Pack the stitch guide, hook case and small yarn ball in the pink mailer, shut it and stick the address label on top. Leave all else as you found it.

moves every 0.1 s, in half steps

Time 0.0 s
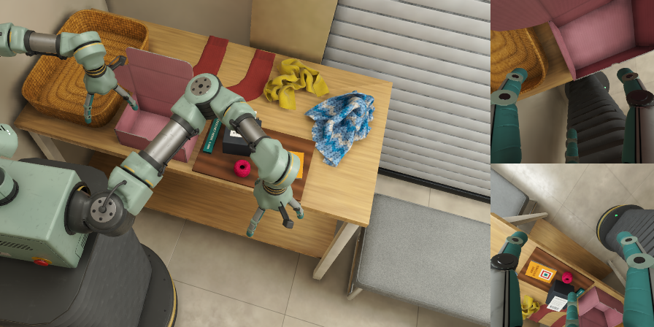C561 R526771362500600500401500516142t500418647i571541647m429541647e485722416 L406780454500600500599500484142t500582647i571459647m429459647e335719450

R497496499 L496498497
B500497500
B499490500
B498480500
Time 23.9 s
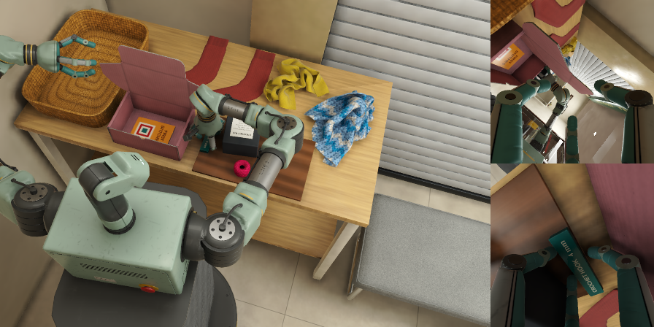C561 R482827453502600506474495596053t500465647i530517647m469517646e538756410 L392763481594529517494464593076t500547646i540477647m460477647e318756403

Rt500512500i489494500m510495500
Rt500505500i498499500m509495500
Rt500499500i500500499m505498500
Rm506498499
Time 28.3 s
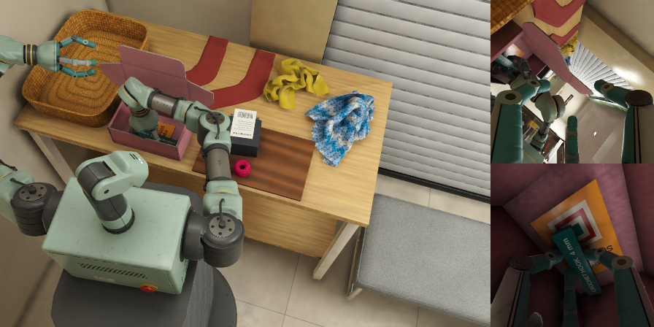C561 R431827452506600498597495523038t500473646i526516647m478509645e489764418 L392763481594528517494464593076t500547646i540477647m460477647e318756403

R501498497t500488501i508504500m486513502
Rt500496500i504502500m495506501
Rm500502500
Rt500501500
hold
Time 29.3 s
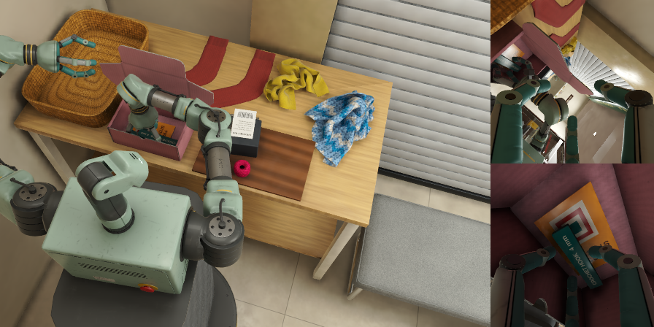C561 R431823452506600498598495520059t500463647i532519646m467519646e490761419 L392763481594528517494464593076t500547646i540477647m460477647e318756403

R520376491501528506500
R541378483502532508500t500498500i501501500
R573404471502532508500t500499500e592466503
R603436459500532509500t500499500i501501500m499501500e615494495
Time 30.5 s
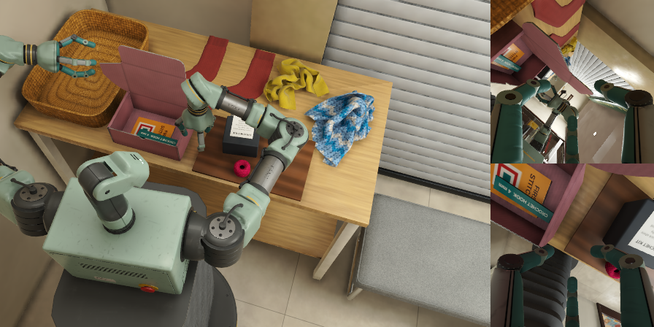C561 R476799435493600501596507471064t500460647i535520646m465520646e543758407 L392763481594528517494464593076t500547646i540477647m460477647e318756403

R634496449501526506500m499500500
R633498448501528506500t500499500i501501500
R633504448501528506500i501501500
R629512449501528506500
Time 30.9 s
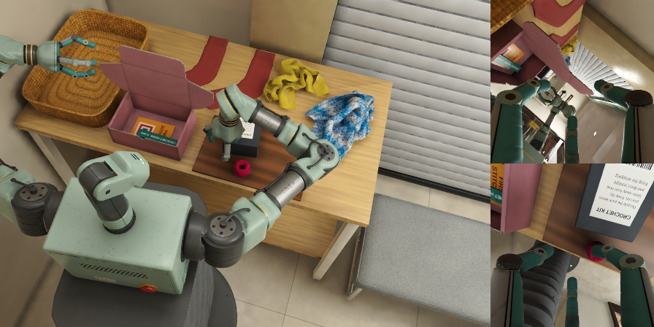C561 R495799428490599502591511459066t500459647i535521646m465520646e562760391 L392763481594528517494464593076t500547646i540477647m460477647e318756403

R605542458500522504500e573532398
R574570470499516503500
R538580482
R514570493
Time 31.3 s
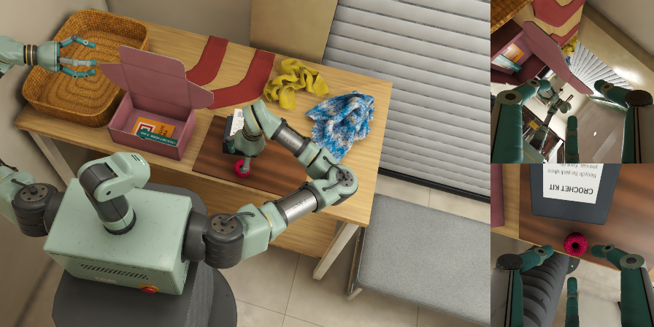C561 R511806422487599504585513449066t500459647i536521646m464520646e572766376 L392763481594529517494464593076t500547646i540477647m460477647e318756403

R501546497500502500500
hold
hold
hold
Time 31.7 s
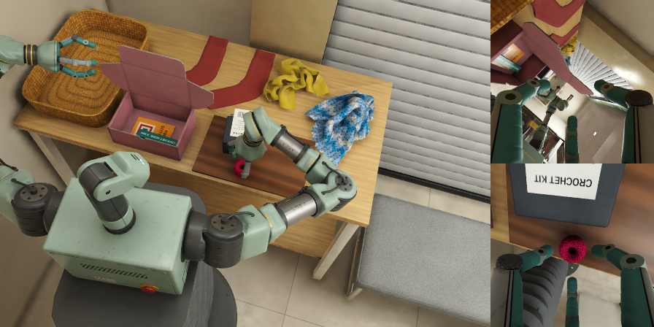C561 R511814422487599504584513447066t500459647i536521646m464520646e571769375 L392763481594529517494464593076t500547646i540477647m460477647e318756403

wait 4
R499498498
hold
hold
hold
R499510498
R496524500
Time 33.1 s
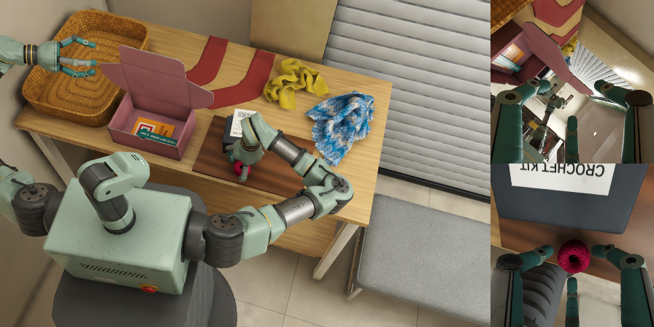C561 R510822422487599504584513447066t500459647i536521646m464520646e570774374 L392763481594529517494464593076t500547646i540477647m460477647e318756403

R497524499
hold
hold
hold
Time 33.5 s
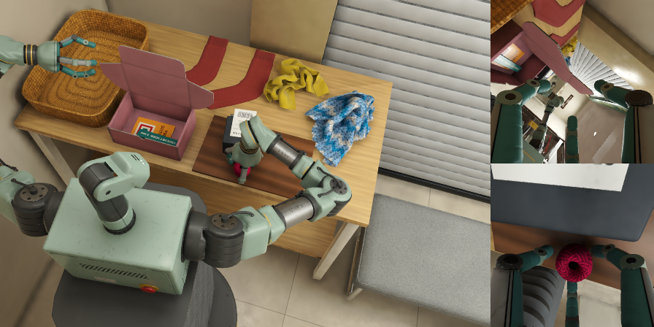C561 R509825423487599504584513447066t500459647i536521646m464520646e569776374 L392763481594529517494464593076t500547646i540477647m460477647e318756403

hold
Rt500508500i493496500m507496500
Rt500512500i490494500m510494500
Rt500512500i490494500m510494500
Rt500501500i498499500m502499500
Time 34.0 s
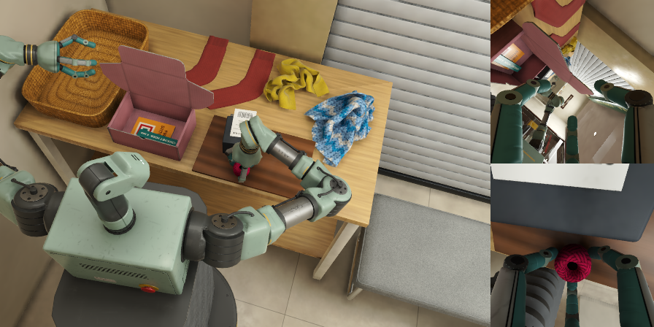C561 R509825422487599504584513447052t500467647i530518647m470517647e569776374 L392763481594529517494464593076t500547646i540477647m460477647e318756403

Rt500503498i495497498m506497498
Rt500506497i490494496m510495496
R503486496500502500500t500508497m510494496
R504466495503508501500
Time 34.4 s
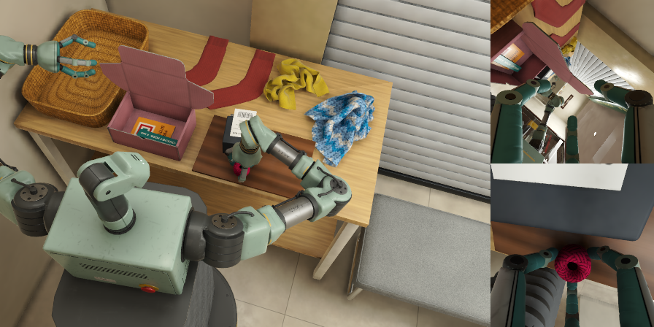C561 R509824422487599504584513447050t500467646i529517646m472516646e569776374 L392763481594529517494464593076t500547646i540477647m460477647e318756403

R505434497505516502500m509495497
R504402500507526501500
R481392510507536501500e492468536
R445406529508542502500
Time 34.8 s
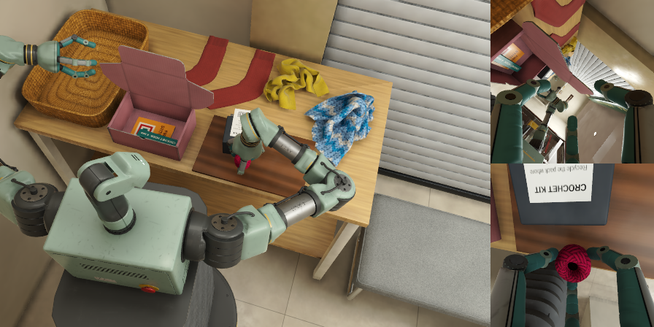C561 R510812423488599509577515438049t500468646i529517646m472516646e571770375 L392763481594529517494464593076t500547646i540477647m460477647e318756403

R409434546508542502500
R386460558508540502500e415488609
R374476562508538502500e409472610
R372486561508538502500e404458605
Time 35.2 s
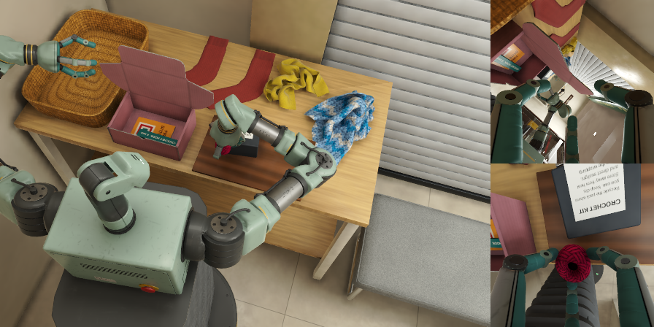C561 R494804432489598515561519423048t500468646i528516646m473516646e559768391 L392763481594529517494464593076t500547646i540477647m460477647e318756403

R373488563508538502500e399450599
R373490563508538502500e393446593
R373490563508536502500e387446585
R371490564508536502500e380442577
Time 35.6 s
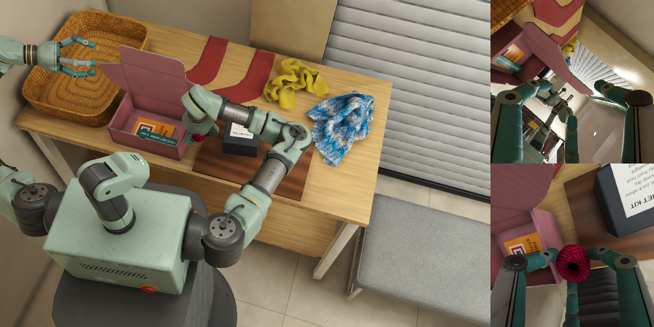C561 R471803444492597522541523412047t500468646i528516646m473516646e543760407 L392763481594529517494464593076t500547646i540477647m460477647e318756403

R371490564510536502500e371448568
R371488564510536502500e364452559
R373490563510536502500e358462548
R373488563508538502500e355458538
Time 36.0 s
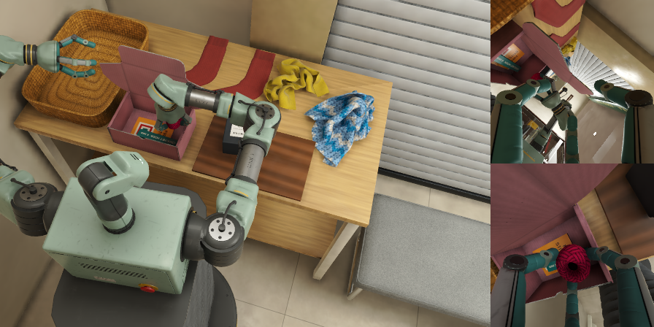C561 R452802454496596527525527407047t500468646i528516646m473516646e522751417 L392763481594529517494464593076t500547646i540477647m460477647e318756403

R374490562508536502500e348464529
R376490561509536504500e349464519
R390488556510532502500e359470507
R409492546508526502500m507495498
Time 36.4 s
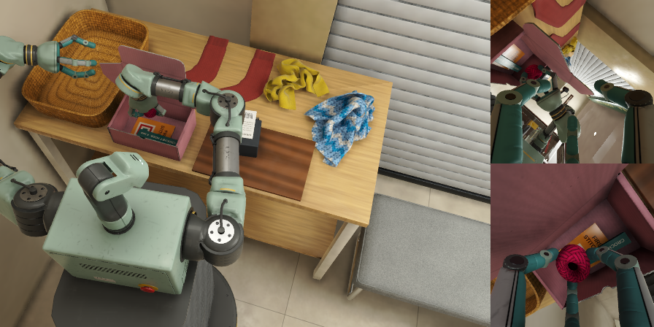C561 R431801465502595531504531405047t500468646i528516645m473516645e498745421 L392764481594529517494464593076t500547646i540477647m460477647e318757403

R437490531505518502500
hold
R488496504503504501500
hold
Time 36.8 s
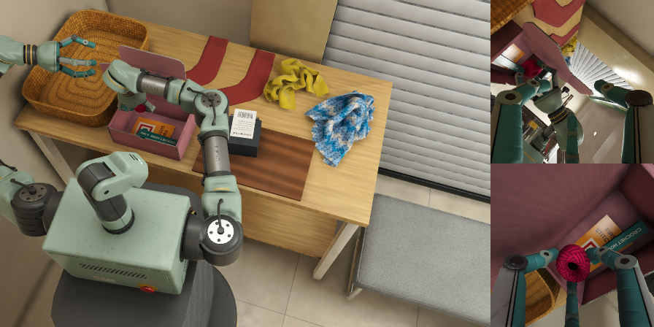C561 R425800469503595532498532405047t500468646i528516645m473515646e488744421 L392763481594529517494464593076t500547646i540477647m460477647e318756403

hold
hold
R499516498
R501536497
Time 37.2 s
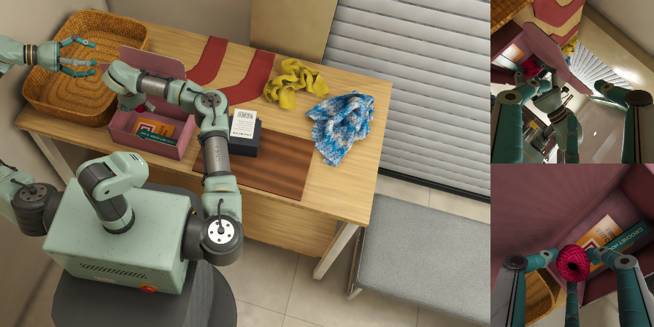C561 R425800469503594533498533406047t500468646i528516645m473515646e487744421 L392763481594528517494464593076t500547646i540477647m460477647e318756403

R502566499e492536498
R504586498e489550497
R503596496e490556494
R503594496
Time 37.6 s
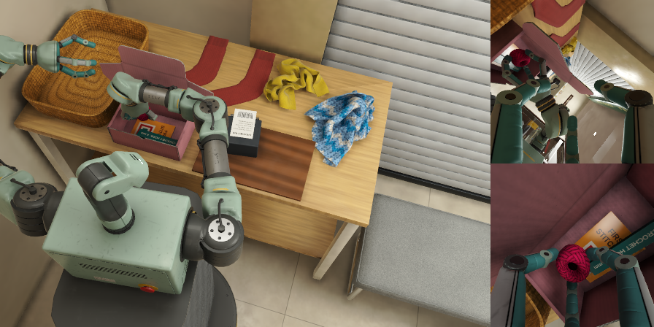C561 R425815469503594533498533406047t500468646i527516645m473515646e487751420 L392763481594529517494464593076t500547646i540477647m460477647e318756403

R503576496
R501556497t500504499i495496498m505496498
R501532497t500501500i498499500m502499500
Rt500499500i501500500m499500500
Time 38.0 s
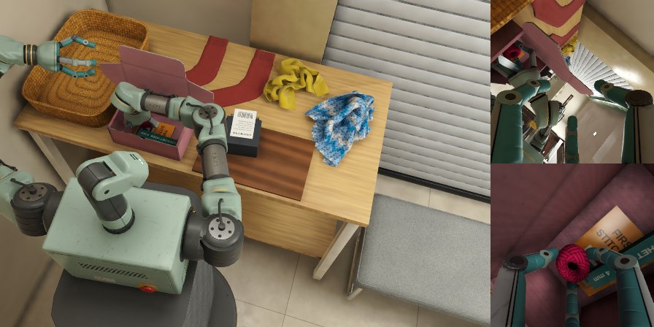C561 R425824469503594533498533406048t500468646i528516646m472515646e486758419 L392763481594528517494464593076t500547646i540477647m460477647e318756403

Rt500498500i502501500m498501500
Rt500497500i503502500m497502500
R503498496t500496500i503503500m496503500
Rt500494500i505504500m494504500
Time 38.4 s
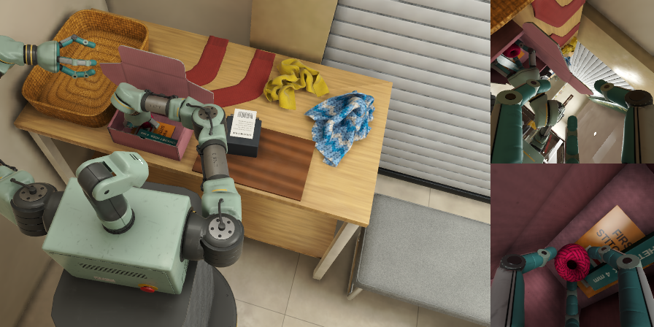C561 R425825469503594533499533406056t500464646i531518646m469517646e486758419 L392763481594529517494464593076t500547646i540477647m460477647e318756403

Ri505503501
Rm496503501
Rt500498501
hold
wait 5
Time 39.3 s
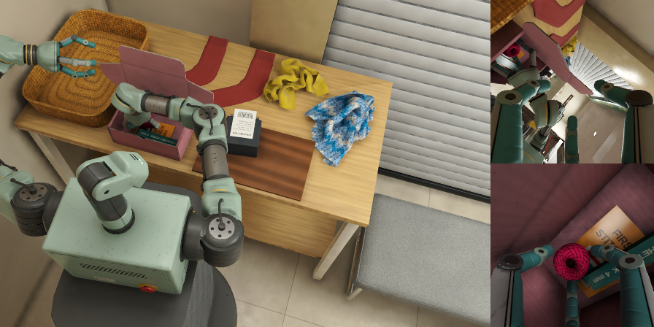C561 R425824469503594533498533406066t500459647i535520647m464521647e486758419 L392763481594528517494464593076t500547646i540477647m460477647e318756403

R503474496i501501500
R503448496t500499500i502501500m499501500
R503408496
R502384490499496498500t500498500i502501500m498501500 L504496498500502500500
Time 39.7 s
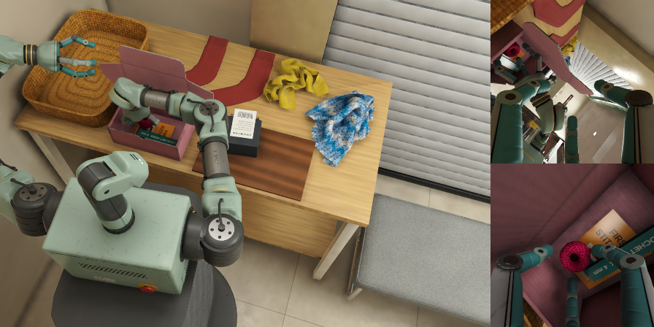C561 R425816469503594533499533406068t500458647i537521647m463521647e487754420 L392763481594528517494464593076t500547646i540477647m460477647e318756403

R497378470498480492500 L512498501500510500500
R493390445498460483500t500498500i502501500 L523498508500520500500
R490424422495442473500 L542500519500538500500
R488458409495430469500t500498500m499501500 L557500526500550500500
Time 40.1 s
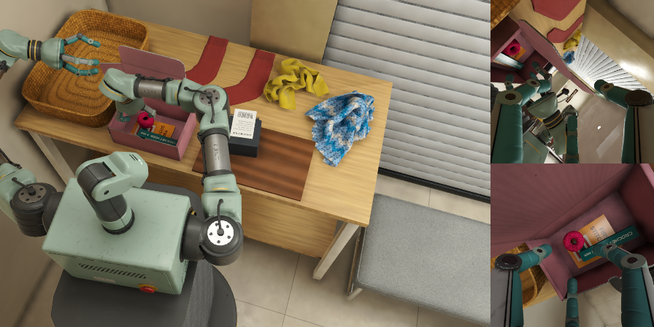C561 R424801462504594533517532407071t500456647i538522647m462522647e488740421 L394764483595529508503464593076t500547646i540477647m460477647e323756409

R488486400493426465500 L571498523500554500500
R488506400493426465500t500498500i502501500m498501500 L576494516500548500500
R490538413496434471500e476502497 L575492501500532500500
R491570428497448477500m498501500 L569492488
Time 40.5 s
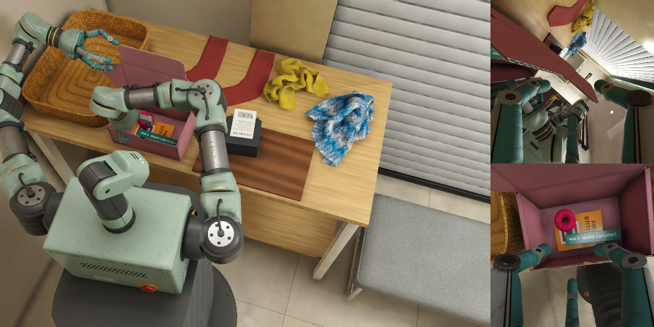C561 R421802446509594533561521423075t500454647i540523647m461523647e485733420 L407764486594528481528464589076t500547646i540477647m460477647e342753425

R495584453497468486500t500499500 L558494481
R497576472498484492500 L551496480504502498500
R498550483 L535496477521500493500
R499526485 L521498471544500488500
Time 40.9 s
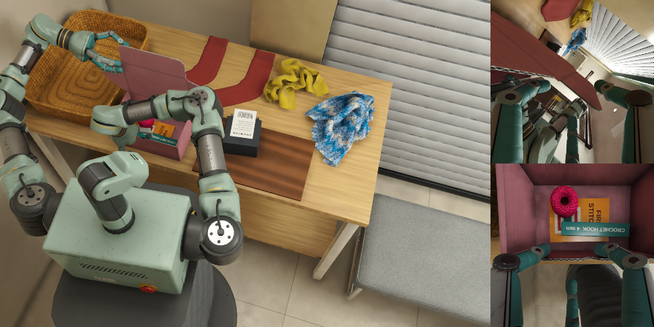C561 R420814441511594532569516430076t500454647i540523647m460523647e482740420 L414764483594528481529459586076t500547646i540477647m460477647e343755426

L506504465565500481500
R499500489 L497508461578500477500
L493516461582500475500
L492522464580496476500
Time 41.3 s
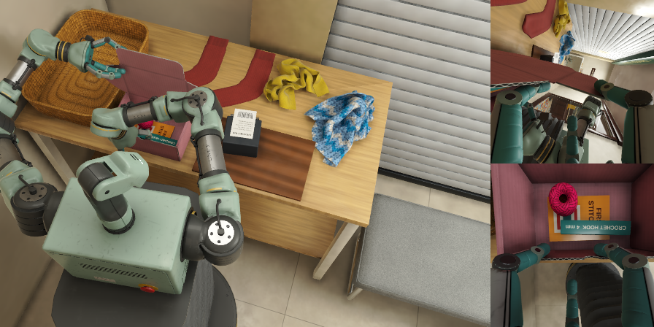C561 R420815440511594533569517430076t500453647i540523647m460523647e482741420 L414766478597521491522424562076t500547646i540477647m460477647e334762418

L495526469576494478500
L498532471575490479500t500499500
L499536473574490477500
L499544476575492476500t500497500i505501500
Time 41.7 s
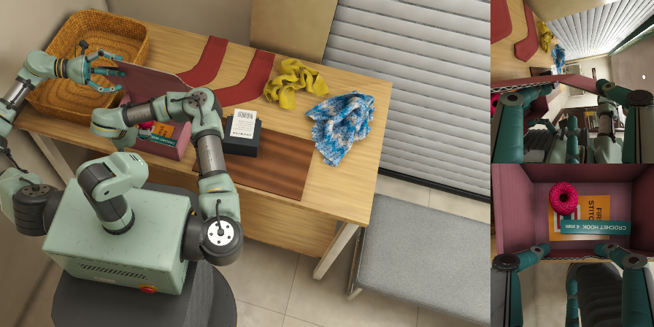C561 R420815440511594533569517430077t500453647i540523647m460523647e482741420 L413769474599512502511406532075t500549647i535476646m460477647e328772408

L497552477575498476500t500496500i507501500
L496558480575502479500t500495500i509501501
Rt500501499 L495564482566506483500t500494500i510500501
L497566486557506488500t500494500i511498501
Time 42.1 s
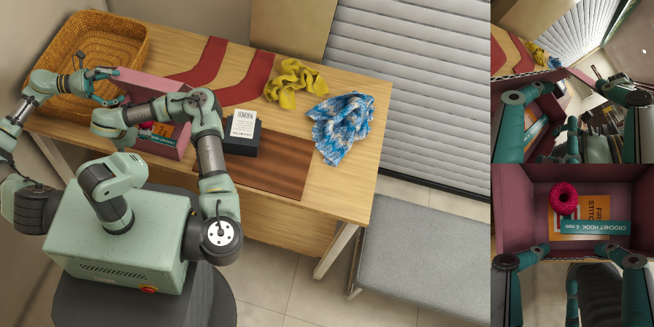C561 R420815440511594532569517430077t500453646i540523647m460523647e482741420 L412778470600497504498401488074t500548647i536481647m460477647e329784402

L500560491539506493500t500494500i511496500
L503552496524504494500i511495500
Rt500502500 L504538500510502497500t500494499i511494500
R502492499 L504522500i510493500
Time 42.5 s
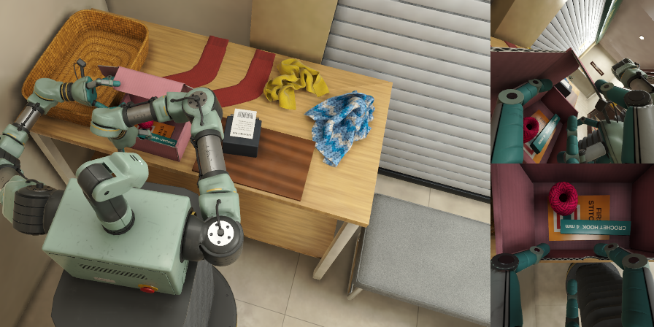C561 R420815440511594532569517430077t500453646i540523647m460523647e482741420 L412785470600494502494403475076t500547647i540480647m460477647e332789401

R503474501 L504494500496500500500i509493500
R509452500501500502500 L504468498488500504500t500495499
R537434494504504512500t500501501 L503444501470498507500i506495499
R573428484507510521500t500500501 L498428505454496511500i504498499
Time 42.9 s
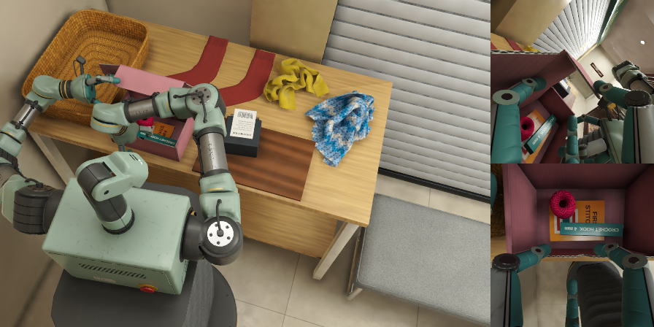C561 R421809440509594533569518429075t500455646i540523647m460523647e484737420 L412782470600495503496402480080t500545646i546474647m460477647e331788401

R609440471510514531500t500499500 L489428513438496515500m501501500
R632454464511518537500t500499500 L476436519434496517500t500495499i494503500m506503499
R641470459513520541500e696528477 L463454520445494520500t500502500i493504500m500499500
R644478455511520542500 L449472518461490521500t500504500m499499500e472436506
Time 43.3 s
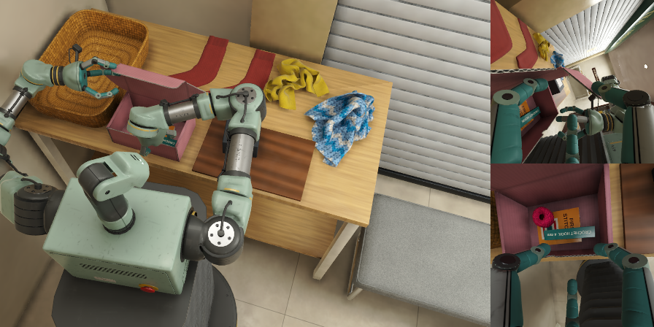C561 R442801435493592539555537425076t500454647i540523647m460523647e511736420 L408772474600507505506402516074t500543646i543476646m462478646e326777404

R645482453513520541500 L428488522471482527500t500505501
R646480454514520543500 L409498530473478535500
R646480463513522545500 L404512546471474543500
R645480479514522547500 L411524563468470546500
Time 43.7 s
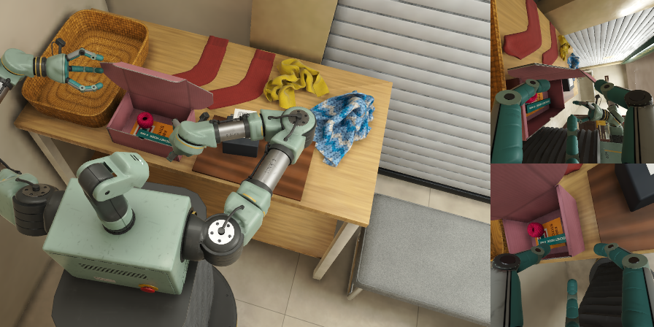C561 R464798429476585547535553423076t500454647i540523647m460523647e544744408 L394774480595528514522408533077t500547647i541477646m460477646e321767403

R640478512515524549500 L430530585467470549500t500499500
R631474546516526551500 L447532601467470549500
R612472579515526549500 L463528610469470548500
R596472603514524547500e572534389 L473524612470472545500
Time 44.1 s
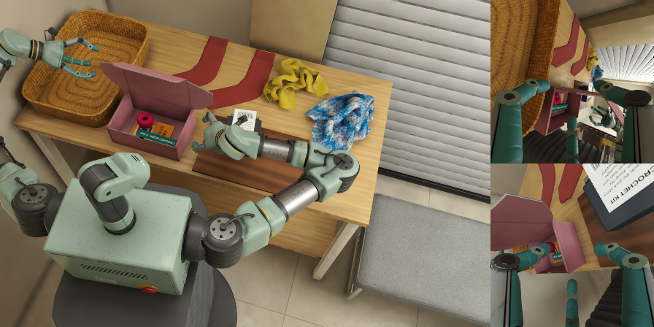C561 R484794437462572558509565425076t500454647i540523647m460523647e571754382 L385780496581554521537424553076t500546647i541477646m460477646e326758412

R581472618514522544500 L482518593475476538500
R573472624514522544500 L488512572482482530500
R568472624515520542500 L494504540490488519500
R564472620515520542500 L498500517
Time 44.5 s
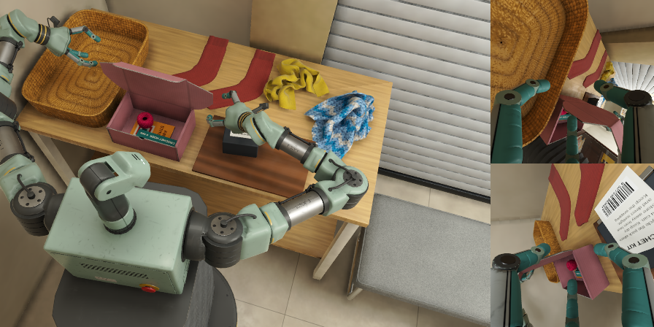C561 R495789457453557567484569430076t500454647i540523647m460523647e576759372 L383783508570568522542436564076t500546647i541477646m460477646e339750423

R554474602513518534500e493522504
R541480578510514527500
R525486548507508517500
hold
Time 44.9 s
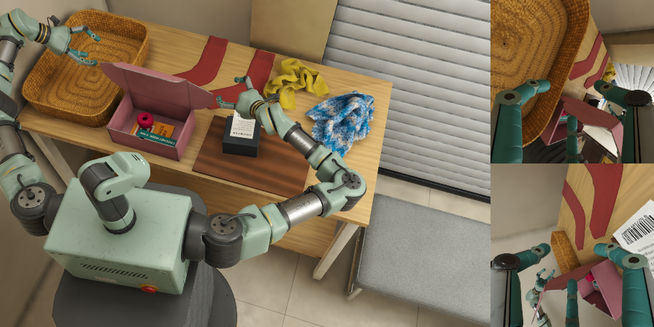C561 R501787469451547573470569435076t500454647i540523647m460523647e575762372 L383783508569569522542437565076t500546647i541477646m460477646e340749424

R504494507502502504500 L501496497
R502496499
hold
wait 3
R496500497
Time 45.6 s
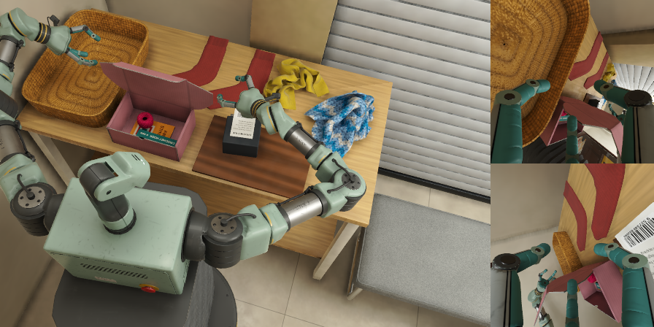C561 R502786470451546574468569435076t500454647i540523647m460523647e575762372 L383783508569569523542437565076t500546647i541477646m460477646e340749424

hold
hold
hold
hold
R486498499 L512498493
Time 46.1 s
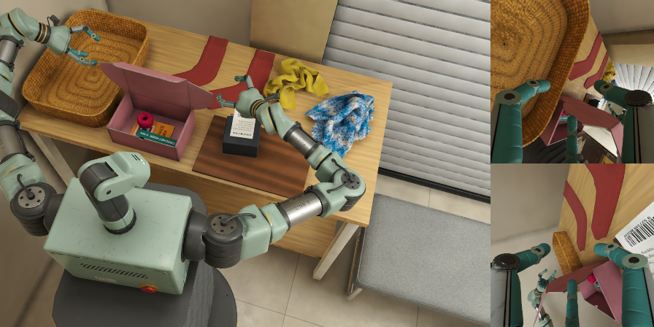C561 R502786470451546574468569435076t500454647i540523647m460523647e575762372 L383783508569569523542437565076t500546647i541477646m460477646e340749424

R473498501498502501500 L522498491498502501500
R470498503 L527498488
R474496502 L523498488
R480498492 L516498483
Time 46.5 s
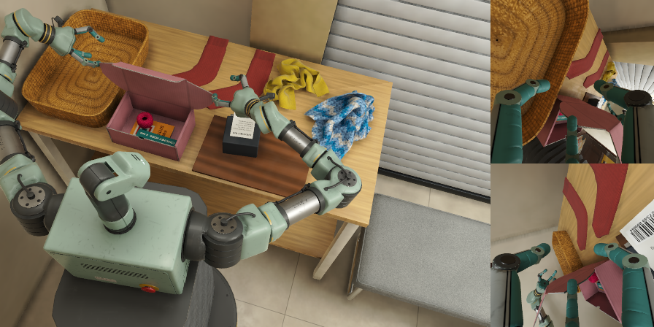C561 R498787471451547574467569435075t500454647i540523647m461523647e573764375 L386783507569569521543437565076t500546647i541477646m461477646e340750424

R481498481 L507498474
R479500468 L503500462
R475502461m495503501 L501502454m496499501
R469504455m493504501 L504504448m494499501
